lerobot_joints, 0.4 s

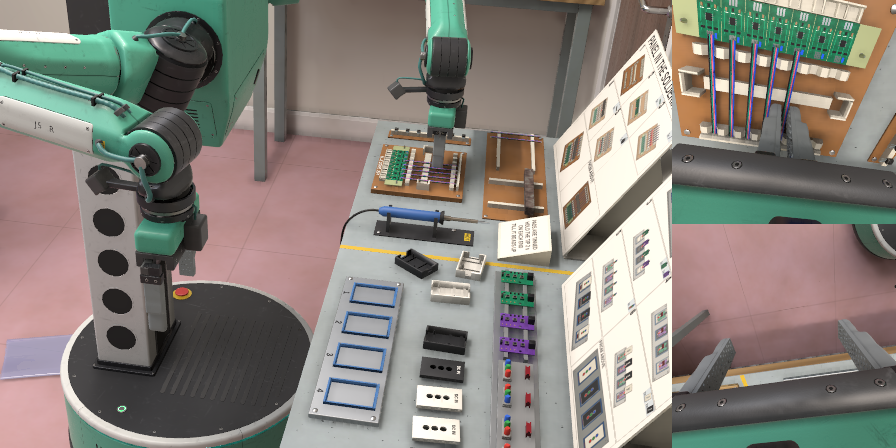R joints 65 131 -68 117 106 -85 -12, 208 -661 928, 0 0 -100, 0 100 0, 110. L joints 94 22 -101 107 -89 80 -96, 508 22 805, 0 0 -100, 0 100 0, 7. Torso joints 493. Base. Camera 543 -1580 1621, -12 85 -52, 99 16 3
{"right_j1.pos": 64.7, "right_j2.pos": 131.0, "right_j3.pos": -68.1, "right_j4.pos": 116.6, "right_j5.pos": 105.6, "right_j6.pos": -84.7, "right_j7.pos": -12.0, "right_grip.pos": 100, "left_j1.pos": 94.2, "left_j2.pos": 22.4, "left_j3.pos": -100.6, "left_j4.pos": 106.7, "left_j5.pos": -89.0, "left_j6.pos": 80.0, "left_j7.pos": -96.4, "left_grip.pos": 7, "t1.pos": 493.3, "forward.pos": 0.0, "left.pos": 0.0, "turn_left.pos": 0.0}

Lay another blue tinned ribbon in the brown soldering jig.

{"right_j1.pos": 64.7, "right_j2.pos": 131.0, "right_j3.pos": -68.1, "right_j4.pos": 116.6, "right_j5.pos": 105.6, "right_j6.pos": -84.7, "right_j7.pos": -12.0, "right_grip.pos": 100, "left_j1.pos": 95.8, "left_j2.pos": 23.6, "left_j3.pos": -99.2, "left_j4.pos": 106.2, "left_j5.pos": -86.9, "left_j6.pos": 81.7, "left_j7.pos": -98.2, "left_grip.pos": 12, "t1.pos": 493.3, "forward.pos": 0.0, "left.pos": 0.0, "turn_left.pos": 0.0}
